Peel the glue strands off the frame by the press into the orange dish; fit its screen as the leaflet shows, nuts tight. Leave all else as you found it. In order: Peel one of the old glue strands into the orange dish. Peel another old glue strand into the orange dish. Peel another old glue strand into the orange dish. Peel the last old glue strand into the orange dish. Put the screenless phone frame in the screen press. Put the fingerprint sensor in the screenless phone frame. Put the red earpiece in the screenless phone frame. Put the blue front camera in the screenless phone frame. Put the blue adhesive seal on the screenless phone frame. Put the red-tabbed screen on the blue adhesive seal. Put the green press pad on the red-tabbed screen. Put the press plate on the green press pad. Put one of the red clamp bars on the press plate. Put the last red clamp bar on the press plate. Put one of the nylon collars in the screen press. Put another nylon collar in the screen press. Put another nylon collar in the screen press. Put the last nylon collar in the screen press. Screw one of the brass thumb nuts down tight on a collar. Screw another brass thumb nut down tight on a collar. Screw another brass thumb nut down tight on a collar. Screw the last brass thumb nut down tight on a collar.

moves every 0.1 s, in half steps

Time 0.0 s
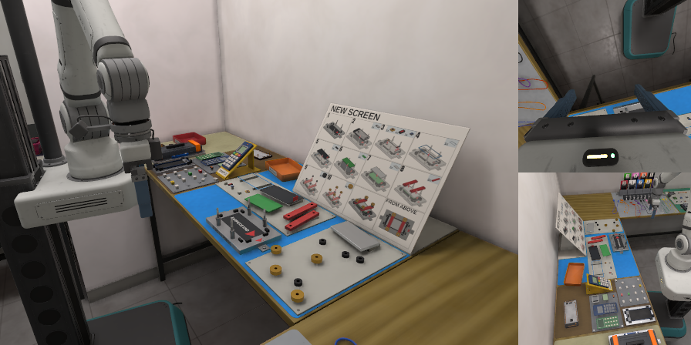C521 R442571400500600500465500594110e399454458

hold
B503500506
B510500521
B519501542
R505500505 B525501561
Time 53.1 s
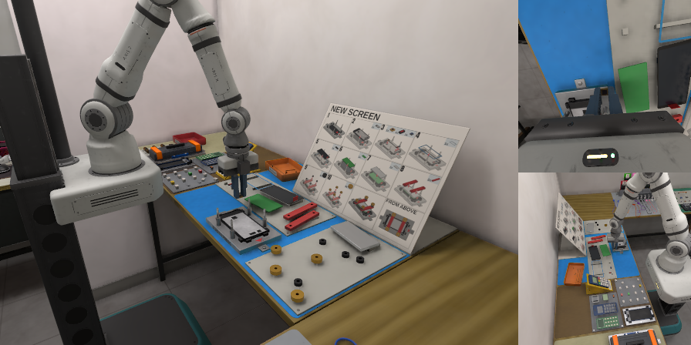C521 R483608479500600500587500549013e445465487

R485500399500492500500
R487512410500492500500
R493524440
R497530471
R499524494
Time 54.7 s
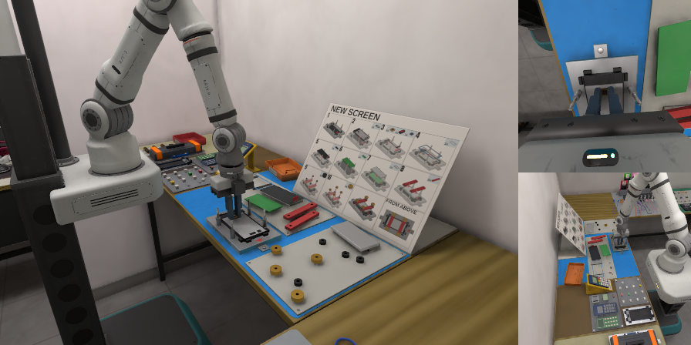C521 R480615461500600500585499553013e448470474

R500498500
hold
hold
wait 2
R500500500498500500510
R500500500498500500506
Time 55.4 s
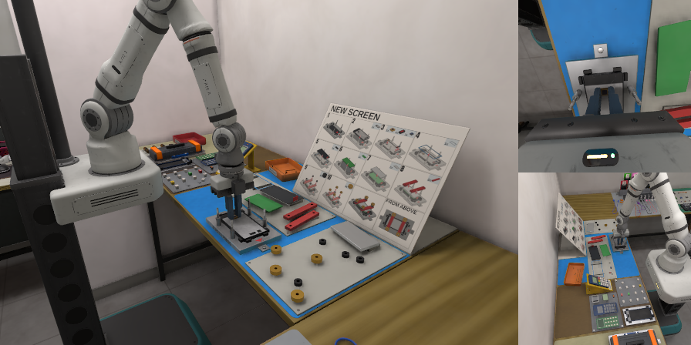C521 R480615461501600500585500553013e448470474

hold
hold
hold
hold
R499480504
R497462514500500500508
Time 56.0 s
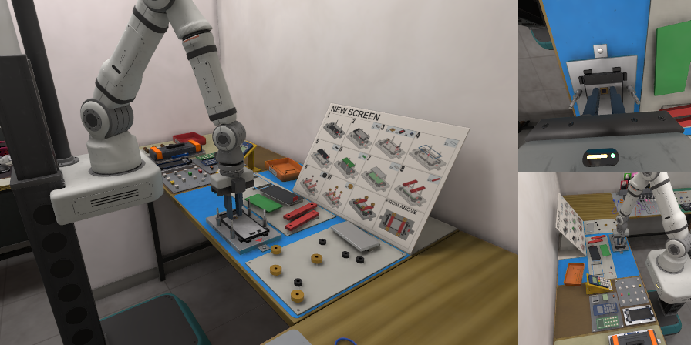C521 R480612461501600500585500553019e447469474

R493458546
R489470577498500500500
R490484602496500497500
R489492610494502497500
R487496611494502497500
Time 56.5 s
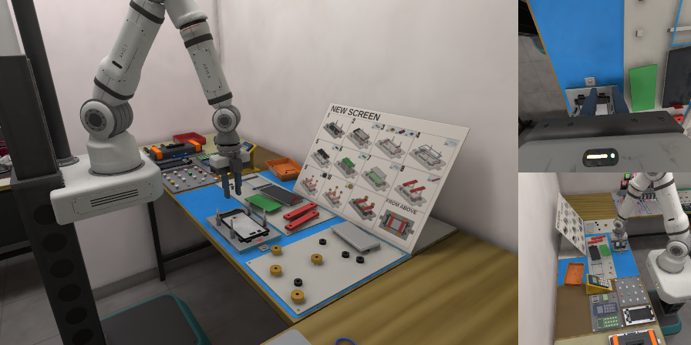C521 R478607483502600496585500552027e441462488

R485498611496502497500
R487498611496500497500
R487498610496500497500
R487498611496502497500
R487498611496502497500
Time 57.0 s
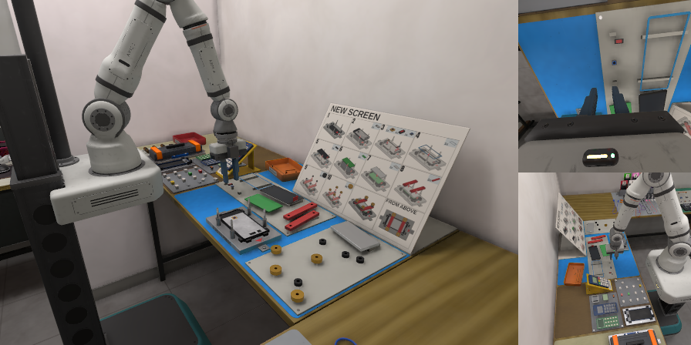C521 R475606510505600492586500552027e439461506

R487502608496502497500
R489508598496500497500
R493518568
R495526538
R497520514
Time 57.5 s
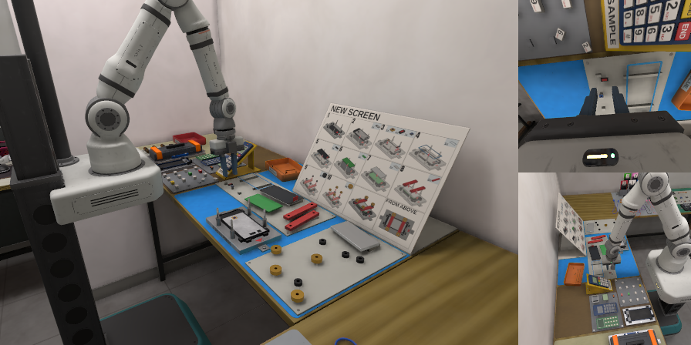C521 R473610528506599490586500552027e439464521

hold
hold
hold
hold
R500518500
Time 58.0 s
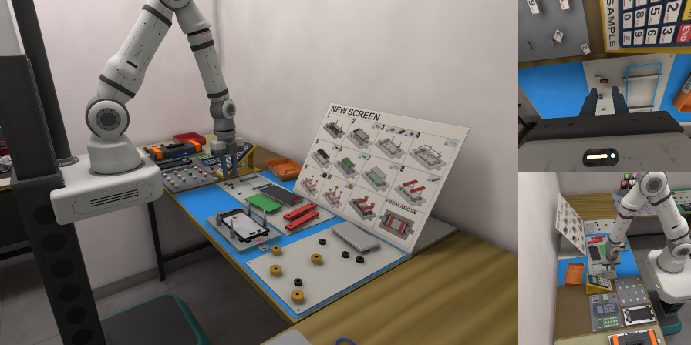C521 R473610529506599490586500552027e440464521

R500536500
R500544500
R500536500
R498520500
R500508500
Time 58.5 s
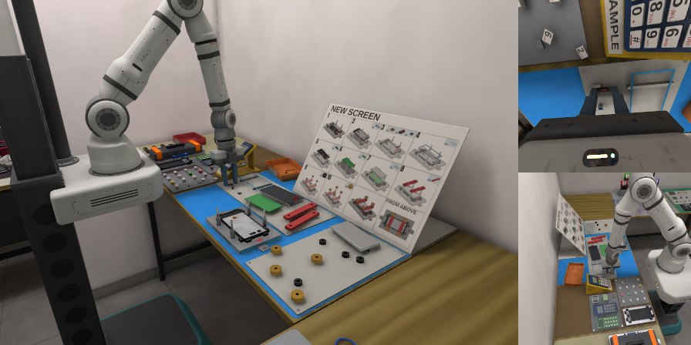C521 R473618529506599490586500552027e447470524

hold
hold
hold
R500498500500500500484
hold
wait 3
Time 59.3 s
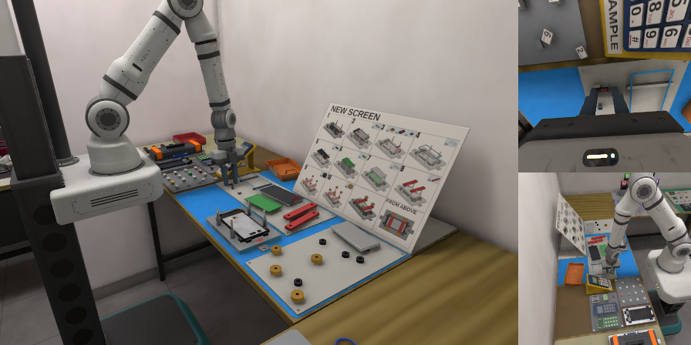C521 R473618529506599490586500552027e447470524

hold
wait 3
R500500500500500500494
hold
hold
R501480496
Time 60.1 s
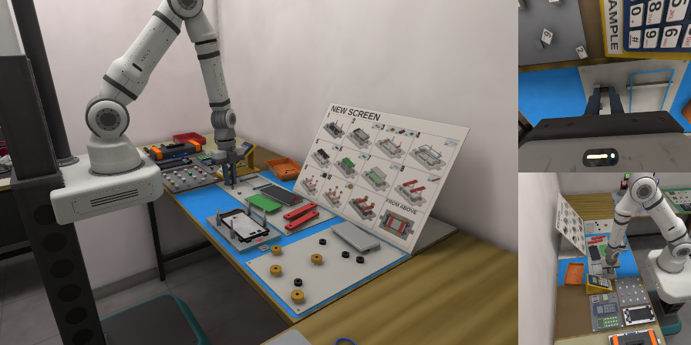C521 R473618529506599490586500552016e447470524

R503460486
R511452455
R518458420498500498500
R526468397
R527472391
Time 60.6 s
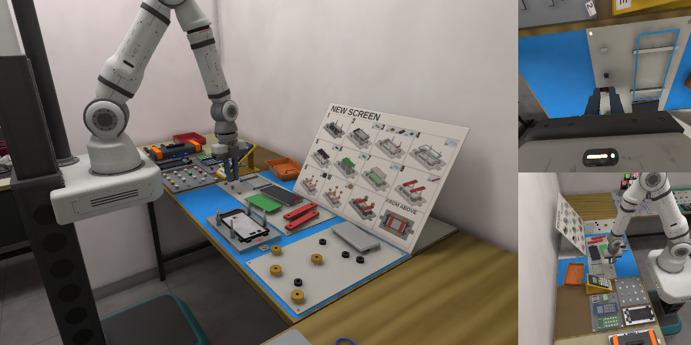C521 R476608512507599490586499552016e441463513

R528476389498500500500
R528478387
R528478387496498499500
R528476387
R528476387
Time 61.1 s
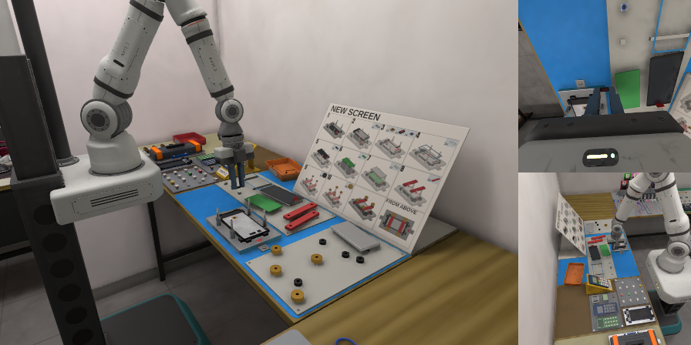C521 R483603484507599489585499553016e439461495

R528476387496500497500
R528478387
R528478387
R530478388
R528480387498498500500
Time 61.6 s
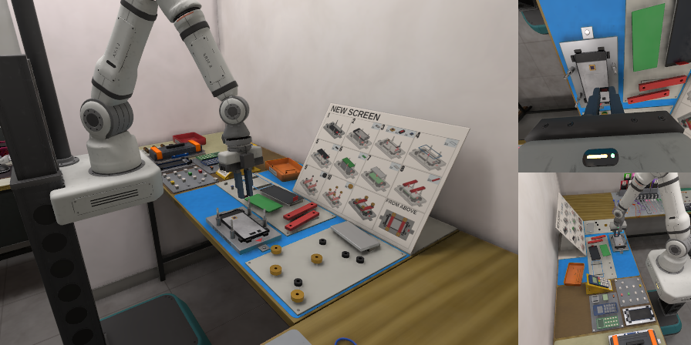C521 R490597456508599488585499553016e437461482

R527496393496498499500
R523518403
R517550432
R510572461
R503572486
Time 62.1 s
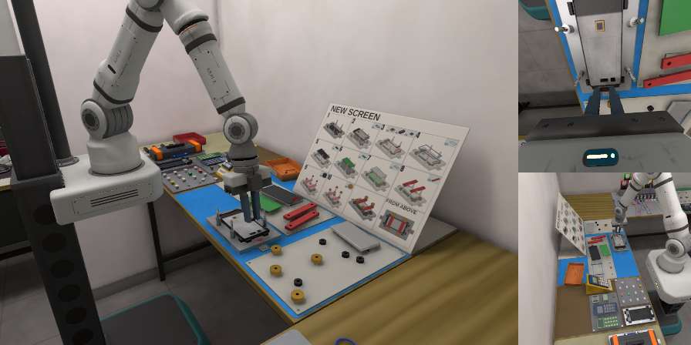C521 R494607438509599486585500553016e444468469

R501554496
R500528500
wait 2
R500500502
hold
R500502500
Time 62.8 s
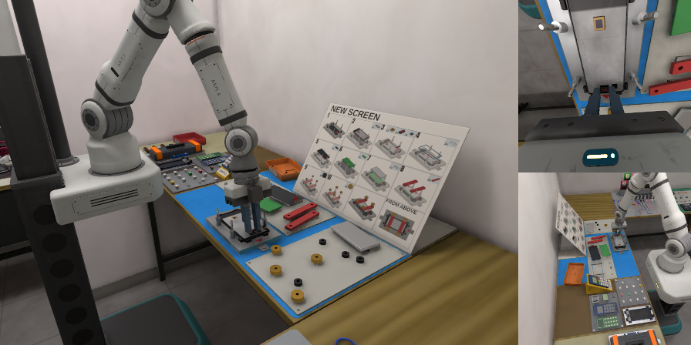C521 R494612438509599486585500553016e448473467

R500506500
R500510500
R502510500
R502508500
hold
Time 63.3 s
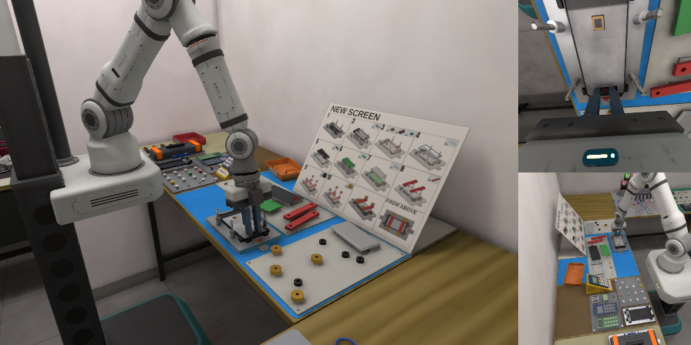C521 R494614438509599486585500553016e450474466

hold
R500500500
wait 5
R500500500500500500510
R500500500500500500506
hold
hold
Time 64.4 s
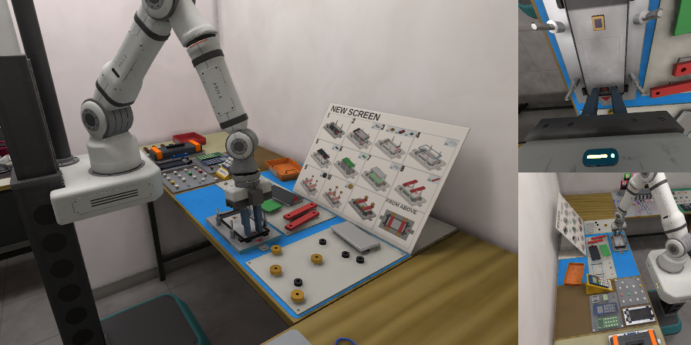C521 R494614438509599486585500553022e450474466

hold
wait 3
R498480500
R498458502
R495434513
R492428531500498500500
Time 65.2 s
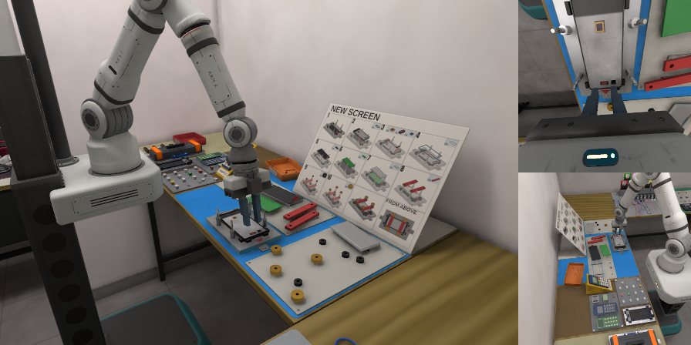C521 R493605440509599486585500553022e445470469

R486442560502490502500
R479466588505480505500
R476490605505476505500
R475502609505478505500
R472510613505478505500
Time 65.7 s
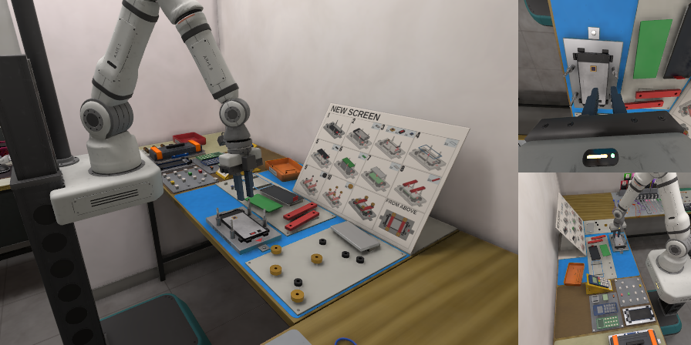C521 R488600463508599490575501566022e438462481

R472512613505478505500
R472512613505478505500
R474512611505478505500
R474512611505478505500
R472512611507478505500
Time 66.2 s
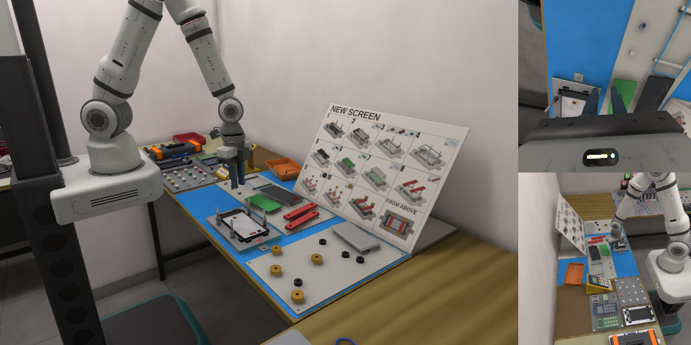C521 R482603491505600495561501579022e439460494

R472512611507480505500
R472512611505480505500
R475516607505478505500
R477520599505478505500
R485528568506486503500
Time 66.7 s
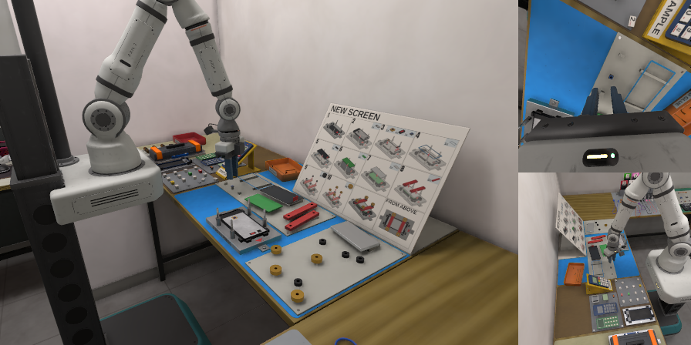C521 R475607517501600499546500589022e440461508

R492530539
R497522514
hold
R500500500500500500500
hold
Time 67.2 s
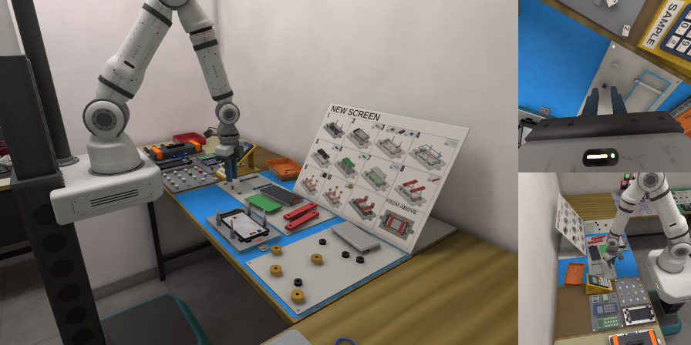C521 R475610520501600500545500589022e443464512

hold
hold
R500512500500506500500
R500524500500510500500
R500532500
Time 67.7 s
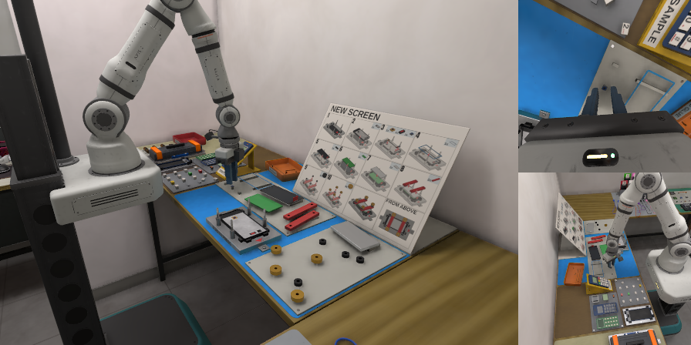C521 R475613520501600500548500587022e445466512

R500526500500504500500
R498516500
hold
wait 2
R500500500500500500485
hold
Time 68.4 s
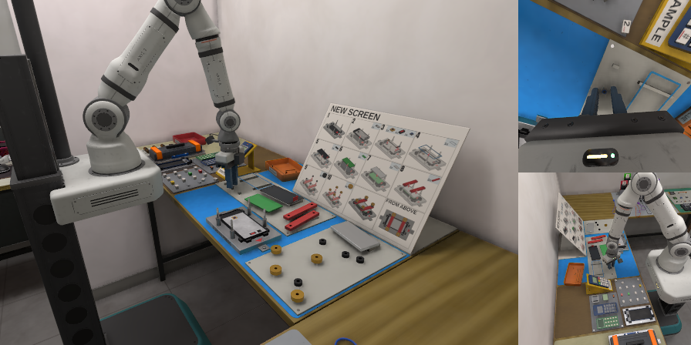C521 R475616520501600500549500587022e448468513

hold
hold
hold
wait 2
R500500500500500500497
hold
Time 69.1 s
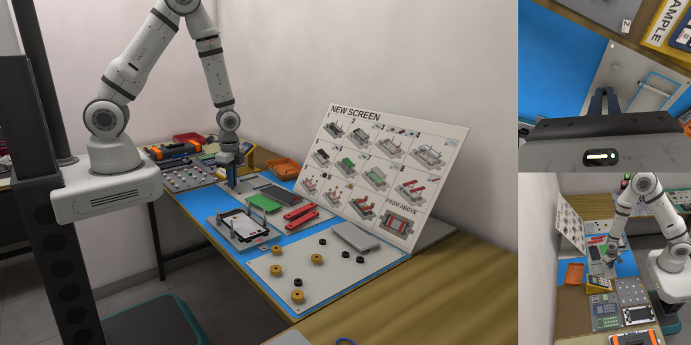C521 R475616520501600500549500587009e448468513

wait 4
R501478496
R505458487500502500500
R515448454500508500500
R523456421500514500500
R532466396500520500500
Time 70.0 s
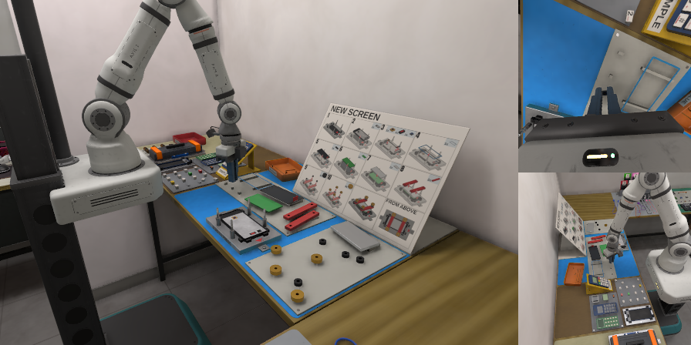C521 R477608512501600500553500585009e442463506

R533472390500522500500
R534476388500520500500
R534476386500520500500
R534476386498520500500
R534476388498522500500
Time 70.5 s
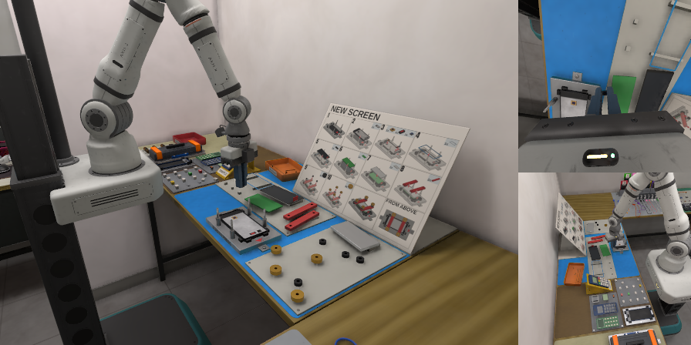C521 R485601484501600501568499574009e440461490

R534476388498520500500
R534476388498520502500
R534476386498520500500
R533480390500520500500
R530502396500520500500
